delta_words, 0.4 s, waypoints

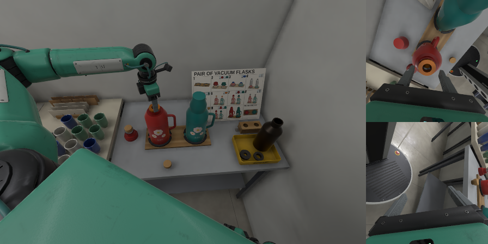R 129 741 43, -68 68 29, -44 -69 58, 110. L -131 467 494, -1 100 0, 43 0 -90, 64. Base. Head 27 50. Camera 735, 0 77 64, 100 0 0

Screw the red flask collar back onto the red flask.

R left 1 tipaway 0 L left 60 down 30 near 30 ccw 20 open 27 B500500500 E497499
